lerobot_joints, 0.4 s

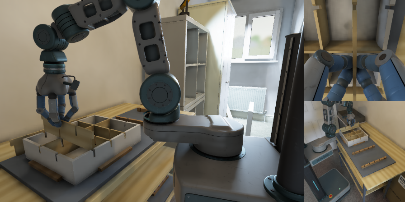R joints -5 -3 4 115 2 58 -22, 562 56 998, 7 -1 -100, 88 48 6, 6, tips 0 -12 156, 13 0 156, 0 13 157, -12 0 157. Torso joints 592. Base. Camera 128 502 1189, 24 -94 -23, -97 -25 -1
{"j1.pos": -5.3, "j2.pos": -2.7, "j3.pos": 3.5, "j4.pos": 114.7, "j5.pos": 1.9, "j6.pos": 57.9, "j7.pos": -22.1, "grip.pos": 4, "thumb_x.pos": 0.0, "thumb_y.pos": -12.1, "thumb_z.pos": 155.8, "index_x.pos": 12.9, "index_y.pos": 0.0, "index_z.pos": 156.3, "middle_x.pos": 0.0, "middle_y.pos": 12.9, "middle_z.pos": 156.7, "ring_x.pos": -12.0, "ring_y.pos": 0.0, "ring_z.pos": 156.8, "t1.pos": 591.6, "forward.pos": 0.0, "left.pos": 0.0, "turn_left.pos": 0.0}

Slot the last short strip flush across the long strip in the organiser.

{"j1.pos": -5.5, "j2.pos": -3.0, "j3.pos": 3.9, "j4.pos": 118.1, "j5.pos": 2.5, "j6.pos": 52.9, "j7.pos": -22.0, "grip.pos": 0, "thumb_x.pos": 0.0, "thumb_y.pos": 8.5, "thumb_z.pos": 142.7, "index_x.pos": -21.0, "index_y.pos": 1.0, "index_z.pos": 129.5, "middle_x.pos": -1.0, "middle_y.pos": -23.0, "middle_z.pos": 128.8, "ring_x.pos": 24.0, "ring_y.pos": 1.0, "ring_z.pos": 127.9, "t1.pos": 591.6, "forward.pos": 0.0, "left.pos": 0.0, "turn_left.pos": 0.0}
